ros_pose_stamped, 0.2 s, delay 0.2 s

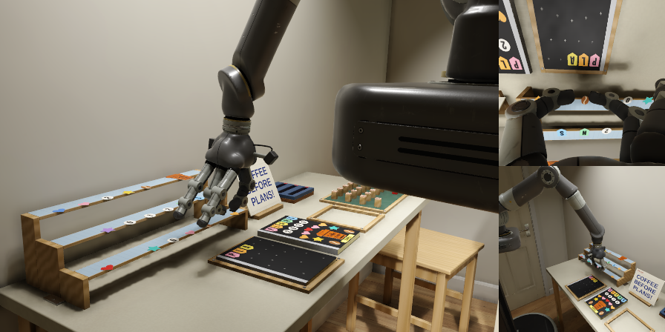R 626 -175 96, 7 6 -100, -17 98 5, 22, tips 0 -24 158, 30 124 157, 0 21 160, -30 125 157. Base. Camera -62 492 399, 67 -71 -21, -73 -69 2
pose: {position: {x: 0.6259, y: -0.1746, z: 0.0964}, orientation: {x: -0.086, y: 0.995, z: 0.029, w: 0.036}}
gripper: {position: 0.0218}
thumb: {thumb_x: 0.0000, thumb_y: -0.0239, thumb_z: 0.1583}
index: {index_x: 0.0303, index_y: 0.1242, index_z: 0.1570}
middle: {middle_x: 0.0000, middle_y: 0.0212, middle_z: 0.1605}
ring: {ring_x: -0.0303, ring_y: 0.1248, ring_z: 0.1567}
base: {forward: 0.0000, left: 0.0000, turn_left: 0.000}

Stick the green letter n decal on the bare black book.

pose: {position: {x: 0.7039, y: -0.1503, z: 0.1130}, orientation: {x: -0.085, y: 0.995, z: 0.015, w: 0.056}}
gripper: {position: 0.0220}
thumb: {thumb_x: 0.0000, thumb_y: -0.0237, thumb_z: 0.1579}
index: {index_x: 0.0303, index_y: 0.1242, index_z: 0.1573}
middle: {middle_x: 0.0000, middle_y: 0.0211, middle_z: 0.1604}
ring: {ring_x: -0.0303, ring_y: 0.1254, ring_z: 0.1566}
